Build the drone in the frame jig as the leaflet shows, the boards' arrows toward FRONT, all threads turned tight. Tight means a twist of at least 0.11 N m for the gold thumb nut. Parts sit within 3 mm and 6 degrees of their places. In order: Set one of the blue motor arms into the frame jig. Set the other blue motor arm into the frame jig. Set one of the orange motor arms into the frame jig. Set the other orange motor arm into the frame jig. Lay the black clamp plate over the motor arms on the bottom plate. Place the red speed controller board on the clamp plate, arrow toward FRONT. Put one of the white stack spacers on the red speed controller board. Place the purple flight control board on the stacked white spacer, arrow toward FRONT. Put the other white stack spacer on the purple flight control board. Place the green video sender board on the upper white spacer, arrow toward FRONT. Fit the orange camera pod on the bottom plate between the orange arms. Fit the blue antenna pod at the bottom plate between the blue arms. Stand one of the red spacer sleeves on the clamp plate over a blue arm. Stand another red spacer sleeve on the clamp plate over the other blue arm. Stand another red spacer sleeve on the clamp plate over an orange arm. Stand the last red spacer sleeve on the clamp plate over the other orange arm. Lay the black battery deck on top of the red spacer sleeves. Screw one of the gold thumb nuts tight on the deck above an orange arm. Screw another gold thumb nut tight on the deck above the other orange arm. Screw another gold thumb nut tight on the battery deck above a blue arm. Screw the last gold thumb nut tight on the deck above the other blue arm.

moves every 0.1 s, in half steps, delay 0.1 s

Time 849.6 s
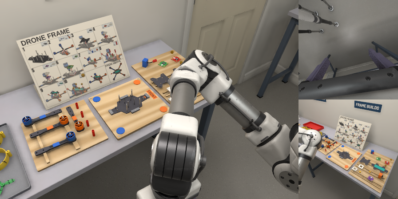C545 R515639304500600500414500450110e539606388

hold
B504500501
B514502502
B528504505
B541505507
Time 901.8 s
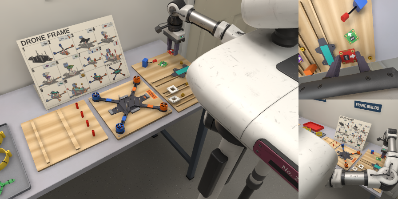C545 R534679518500600501450500586041e602636461

R426500386498578502500
R427500384500578500500
R427500384500578500500
R426502386500578500500
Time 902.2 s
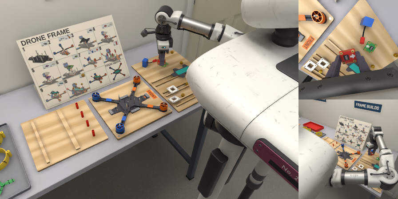C545 R519678495500600501501499600041e602634461

R424502386498576502500
R426502386498572502500
R427502384498566502500
R428504386500560500500e435486518
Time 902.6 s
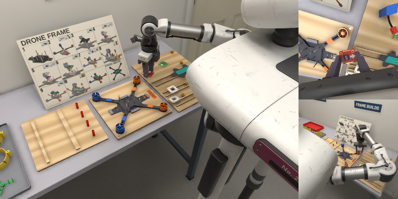C545 R502679469500600500555500584041e592629465

R429506391500552500500
R434508398498544500500
R447514415498534500500
R459518435500526502500
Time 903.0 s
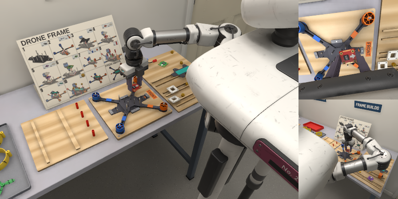C545 R489681449501600500578500563041e577626468

R478524465500514502500
R490526486
R498518498
hold
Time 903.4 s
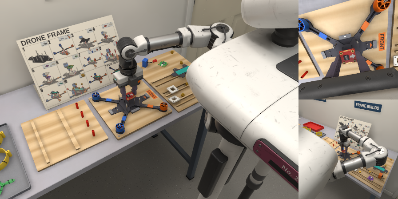C545 R486685444500600499582501558041e573627468

hold
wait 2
R500502502
R500506502
R500510500
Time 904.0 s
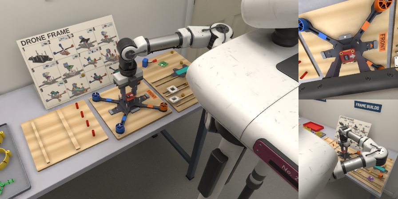C545 R486686444500600499582501558041e573627468

R500512500
R500512500
R500512500
R500512498
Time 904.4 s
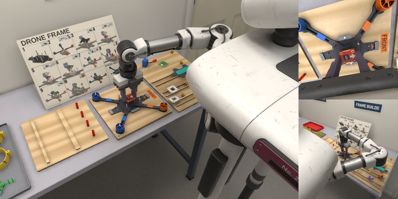C545 R486688444500600499582501558041e573629469

R500512500
R500512500
R500512500
R500512500
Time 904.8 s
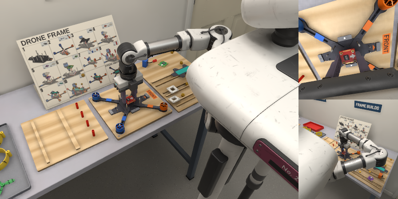C545 R486691444500600499582501558041e573630469

R500512500
R500512500
R500512500
R500510500
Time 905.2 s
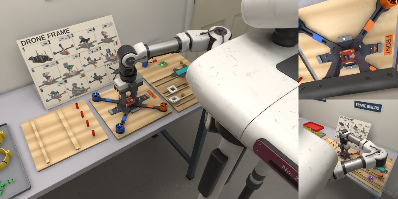C545 R486693444500600499582501558041e573631469

R500510500
hold
hold
R500502500500500500510
R500502500500500500508
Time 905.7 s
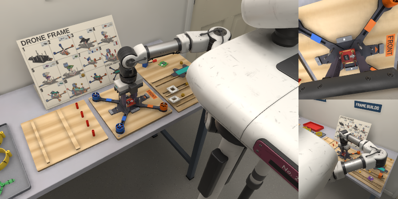C545 R486694444500600499582501558041e573631469

hold
hold
hold
R500484500
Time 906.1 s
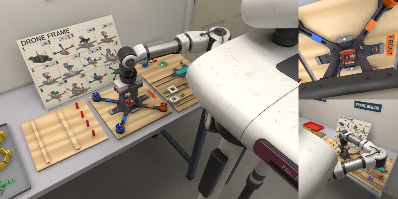C545 R485694444500600500582500558049e573631469

R500458500
R506440503
R517440509
R546454525
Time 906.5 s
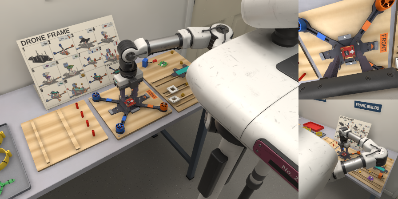C545 R487684445500600500582501558049e575626468

R580470542e591498483
R608486553e619514474
R619496559
R622500562500502498500
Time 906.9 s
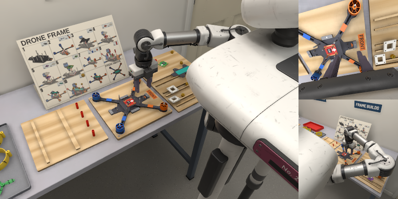C545 R506680454499600500582501558049e597628463

R622502562
R611508556
R595516547
R565524533
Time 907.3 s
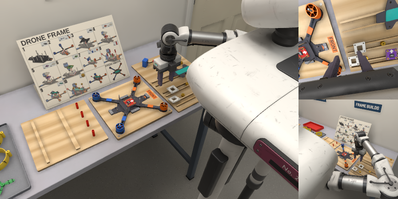C545 R529682466500600500582500557049e618631451

R537526519
R515520507
hold
R500502500
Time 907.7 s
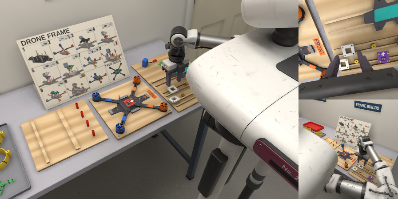C545 R534686468500600500582500557049e622633448

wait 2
R500510500
R500526500e504522501
R500536500
R500540500
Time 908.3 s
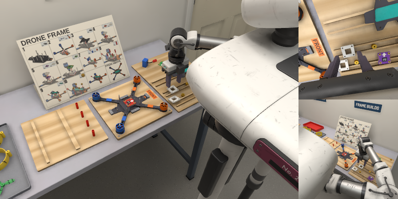C545 R534688468500600500582500557049e622635448

R500534500
R500528500500500500483
R500516502
hold
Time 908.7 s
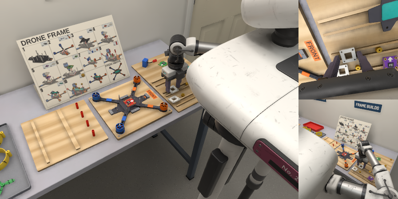C545 R534695468500600500582500557049e622639449

R500500500
hold
hold
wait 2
R498476500
